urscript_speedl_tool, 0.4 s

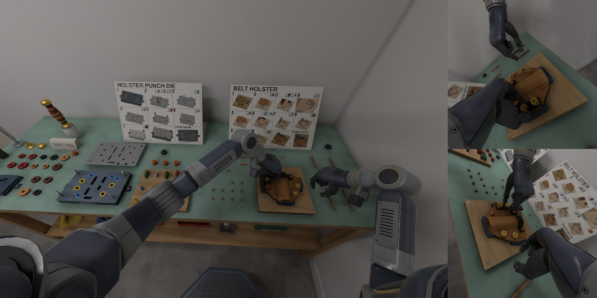R 353 569 303, 0 100 0, -57 0 82, 12, tips 15 28 124, 15 65 125, 7 43 74, -10 40 66, -22 39 59. L 177 590 364, -1 100 0, -100 -1 2, 8, tips 16 -30 124, 16 -63 125, 7 -45 63, -10 -42 56, -22 -42 51. Base. Head 3 48. Camera 640, 0 74 67, 100 0 0

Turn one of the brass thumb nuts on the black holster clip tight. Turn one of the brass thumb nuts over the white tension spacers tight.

speedl(in_tool([-0.001, -0.001, 0.000, 0.00, 0.00, 0.00]), a=5) # right
rq_move(225) # right
set_thumb([0.000, 0.000, 0.000]) # right
set_index([0.000, 0.000, 0.000]) # right
set_middle([0.000, 0.000, 0.000]) # right
set_ring([0.000, 0.000, 0.000]) # right
set_little([0.000, 0.000, 0.000]) # right
speedl(in_tool([0.002, -0.001, -0.002, 0.01, 0.01, -1.30]), a=5) # left
rq_move(255) # left
set_thumb([0.004, -0.046, -0.013]) # left
set_index([0.006, 0.038, -0.012]) # left
set_middle([0.000, 0.001, 0.014]) # left
set_ring([0.001, 0.003, 0.015]) # left
set_little([0.001, 0.003, 0.012]) # left
set_base([0.000, 0.000, 0.000])
set_head([0.00, 0.00])
